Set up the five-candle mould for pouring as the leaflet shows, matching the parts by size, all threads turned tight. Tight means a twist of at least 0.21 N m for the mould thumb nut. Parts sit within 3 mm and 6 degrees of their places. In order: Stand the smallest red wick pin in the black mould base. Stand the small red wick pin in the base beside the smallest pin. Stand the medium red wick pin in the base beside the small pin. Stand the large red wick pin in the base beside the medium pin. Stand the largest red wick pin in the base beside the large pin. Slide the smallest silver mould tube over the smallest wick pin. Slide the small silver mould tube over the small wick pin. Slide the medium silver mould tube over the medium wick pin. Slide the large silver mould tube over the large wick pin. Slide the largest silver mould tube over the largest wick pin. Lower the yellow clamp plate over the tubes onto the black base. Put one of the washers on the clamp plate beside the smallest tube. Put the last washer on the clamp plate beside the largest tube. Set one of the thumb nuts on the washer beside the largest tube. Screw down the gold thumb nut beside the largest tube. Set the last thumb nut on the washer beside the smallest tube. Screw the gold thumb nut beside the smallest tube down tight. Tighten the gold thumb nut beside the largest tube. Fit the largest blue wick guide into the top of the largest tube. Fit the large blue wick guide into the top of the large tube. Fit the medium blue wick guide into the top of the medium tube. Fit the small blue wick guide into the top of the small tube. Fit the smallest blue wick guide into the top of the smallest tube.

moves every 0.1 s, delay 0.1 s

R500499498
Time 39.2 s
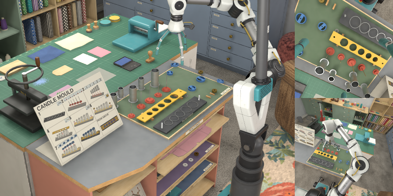C533 R539776785500600500435500424175t500404700i583548700m417548700e622719813

R504499505500498500500t500506500i495497500m505497500
R509499515500495500500t500512500i490494500m510494500
R515499525500490500500t500511500i490494500m510494500
R518499530500484500500t500511500i491495500m509495500
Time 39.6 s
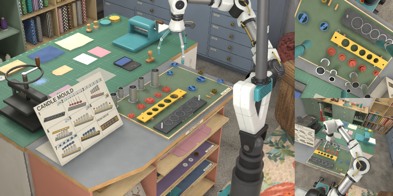C533 R541776788500600500438500422160t500414700i575543700m425543700e624720815

R518499531500480500500t500511500i490495500m510495500
R518499530500477500500t500511500i491495500m509495500
R517499530501477500500t500511500i491495500m509495500
R518499530501477500500t500511500i491494500m509494500
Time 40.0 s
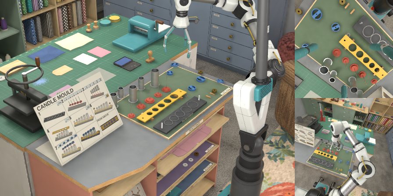C533 R547776800500600499458499409132t500428700i563536700m437536700e631723820

R517498530501477500500t500501500i498499500m502499500
R517498530500477500500t500512500i484491500m516491500
R517498530501477500500t500503500i498499500m502499500
R517499530501477500500t500502500i497498500m503498500
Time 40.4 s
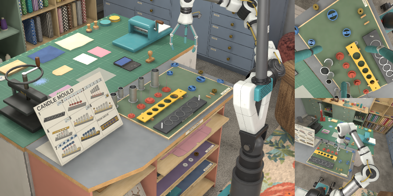C533 R553776811499600499485499401103t500441700i549529700m451529700e637727825

R518499530501477499500i504502500m496502500
R517499530500477499500e517509508
R517499531500478499500
R517498530500478500500
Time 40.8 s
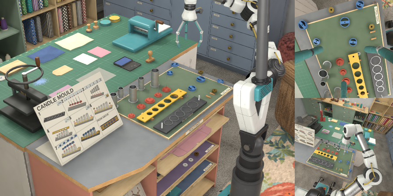C533 R559776822500600500513500401109t500439700i552530700m448530700e643731828

R518498530501477500500e519501503
R518499530501477500500e519499502
R518498530501477500500
R517498530500477500500
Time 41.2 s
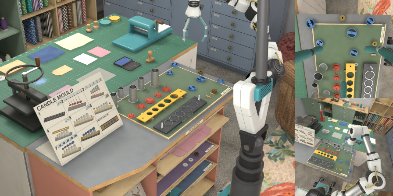C533 R565776833500600500539500408109t500439700i553530700m447530700e649731829

R517499531500477500500
R517499530500477500500e514503502
R517499529501478500500e514499500
R517498527501479500500
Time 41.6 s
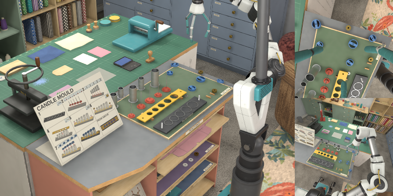C533 R571776844500600499563499422109t500439700i553530700m447530700e654733831

R513498521501484500500
R507499512
hold
R500498498501499500500
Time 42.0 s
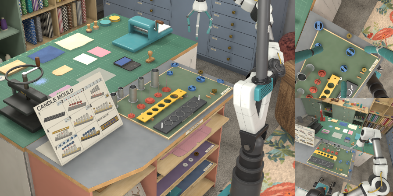C533 R576776852500600500576500434109t500439700i553530700m447530700e657733831

hold
hold
R500499498500500500500 B500504500
B502513500
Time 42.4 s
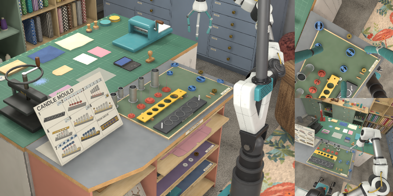C533 R576775851500600500576500435109t500439700i553530700m447530700e657733831

B503526500
B505539500
B506549501
B507557501
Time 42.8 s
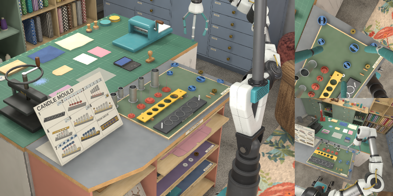C533 R567776844500600500576500435109t500439700i553530700m447530700e649733824

B507562500
B508564500
B508564501
B507560501
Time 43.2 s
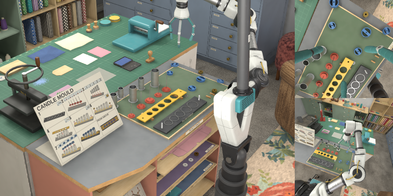C533 R546775824500600500576500435109t500439700i553530700m447530700e630733806

B506554500
B506546500
B505536501
B503523501
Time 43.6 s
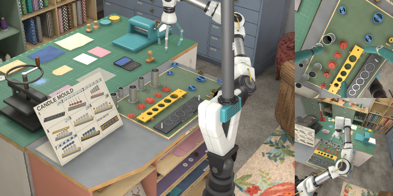C533 R530775809500600500576500435109t500439700i553530700m447530700e613733791

B501510500
hold
hold
hold
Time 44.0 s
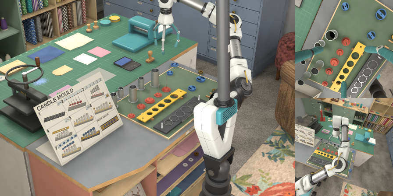C533 R527775807500600500576500435109t500439700i553530700m447530700e609734787

hold
hold
hold
hold
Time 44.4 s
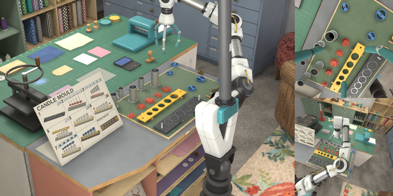C533 R527776807500600500576500435109t500439700i553530700m447530700e609733787

hold
hold
R493505488t500501499i499500499m501500499
R486513477t500507499i494497499m506497499
R477521464t500512500i490494500m510494500
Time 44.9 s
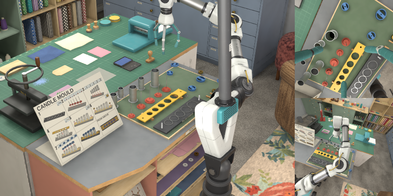C533 R527776806500600500576500435108t500439700i552530700m448530700e608733787

R472525458t500513500i489494500m511494500
R469527454t500512500i490494500m510494500
R469528453t500512500i490494500m510494500e479502499
R469529453t500512500i490494500m510494500e476504499
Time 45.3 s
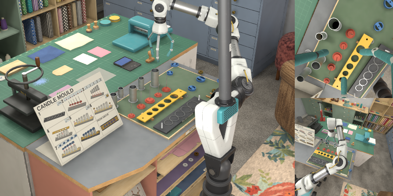C533 R518784794500600500576500435078t500455699i540523699m460523699e603735787

R469529452t500512500i490494500m510494500e473504498
R469529453t500512500i490494500m510494500e472506498
R469529453t500501500i499499500m501499500e470505496
R469528453t500510498i487492497m513492497e468504494
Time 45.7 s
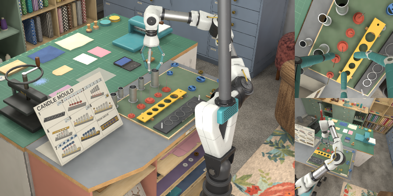C533 R506795778501600500576500435047t500472699i527515699m473515699e594735786

R469528453t500502500i498499500m502499500
R469528453t500502501i497498501m503498501
R469529452t500510498i487493497m513493497
R469529453t500501500i499500500m501500500
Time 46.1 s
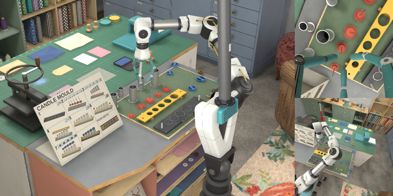C533 R495805762501600500576500435036t500476699i521512699m479512699e581736783

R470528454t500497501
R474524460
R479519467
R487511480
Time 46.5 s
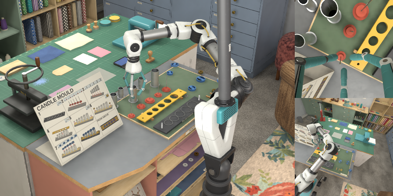C533 R485815746501600500576500435033t500477700i520512699m480512699e567739778

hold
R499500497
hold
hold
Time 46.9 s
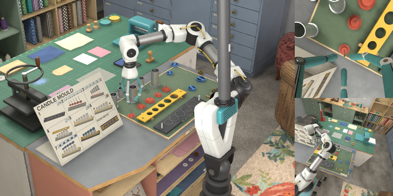C533 R481818742500600500576500435034t500477700i520512699m480512699e563740777

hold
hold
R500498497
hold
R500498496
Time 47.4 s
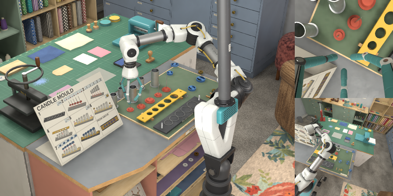C533 R481818742500600500576500435034t500477700i520512699m480512699e563740777

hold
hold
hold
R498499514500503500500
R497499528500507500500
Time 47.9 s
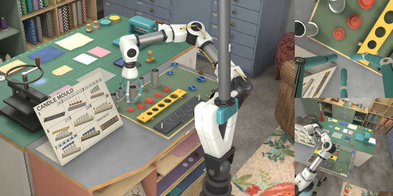C533 R481818741500600500576500435034t500477700i520512699m480512699e563740776

R495499539500513500500e508503506
R496499538500515500500
R497498526500512500500
hold
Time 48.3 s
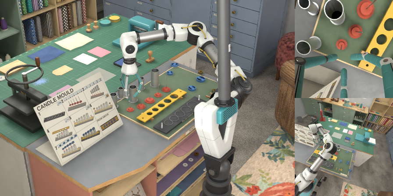C533 R480818752500600499568499426034t500477700i520512699m480512699e565741778

hold
R500499498501500500500
hold
R500501498t500503500i499499501m502499501
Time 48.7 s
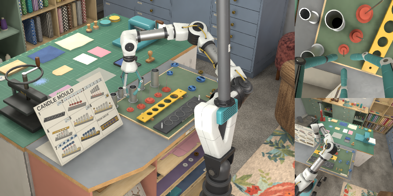C533 R480818756500600499564499423034t500477700i520512699m480512699e566741779

R500513499t500506500i494496501m506496501
R500527499i491495500m504497500
R500538499t500506500i495497500m505497500
R500539499t500503499i497498499m505497499
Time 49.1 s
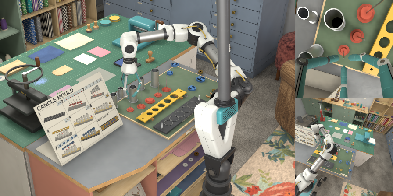C533 R480822756500600500564500423023t500482700i515508700m484509700e565743779

R500534498t500506498i493496497m509495497
R500525499t500501499i498499499m502499499
R501514499t500504499i495497498m504498498
Rt500499502i503502502m497502502
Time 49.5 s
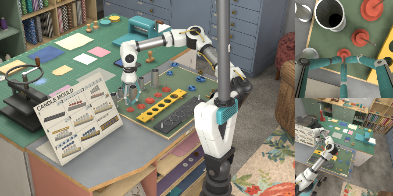C533 R480835756500600500564500423009t500488698i509505698m491505698e564748781

Rt500500501i499499500m502499500
R500499498t500498501i503502502m497502502
Rm498501501
Rt500503500i499500501m501500501
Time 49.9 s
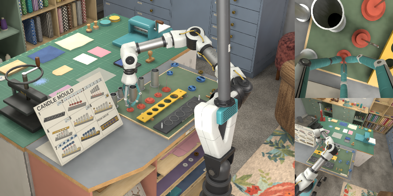C533 R480836756500600500564500423010t500488699i509505699m491505699e564749781

R500499500t500505500i496497500m504497500
R501499501t500505500i495497500m505497500
Rt500505500i495497500m505497500
Rt500505500i499500500m505497500
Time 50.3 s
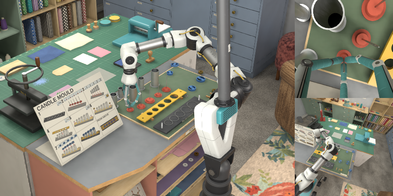C533 R480836756500600500564500423004t500492700i507504700m493504700e564749781

Rt500503499i496497498m504498498
Rt500504498i493495497m505497497
Rt500503498i494495497
Rm503498498
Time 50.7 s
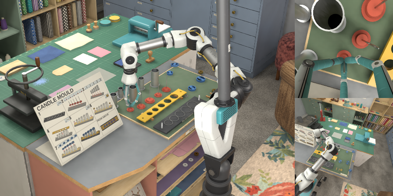C533 R480836757500600500564500423000t500493700i506504700m496503699e564749781

hold
Ri496496498m503499499
R500496499
R501492498
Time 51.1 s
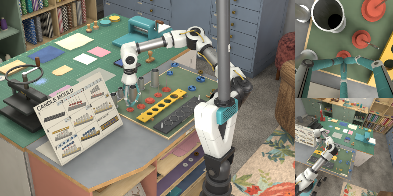C533 R480836757500600500564500423000t500493699i505504699m495503699e564749781

R504483496
R511475491
R524473483
R537477475e525483506
